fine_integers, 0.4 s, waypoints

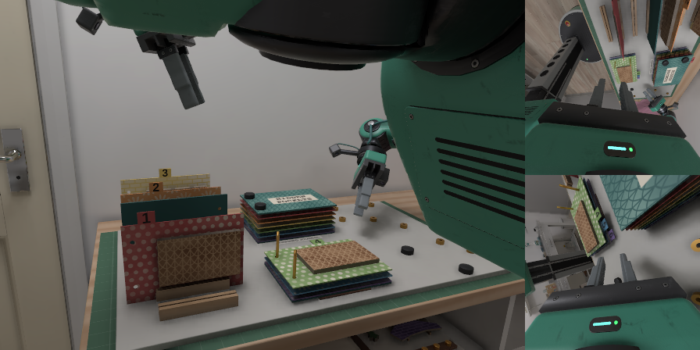R 558 -130 927, -55 51 -66, 67 -21 -71, 29. L 437 262 1176, -14 -34 -93, 92 -40 1, 28. Base. Camera -116 355 1211, 91 -33 -26, -34 -94 2
55765,-13028,92729,-19500,-12401,2608,2865,43719,26248,117592,24232,15789,-4569,2783,0,0,0

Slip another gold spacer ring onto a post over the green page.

60135,-13721,92554,-19871,-17561,1682,2865,43735,26251,117610,24228,15789,-4579,2783,3,1,1
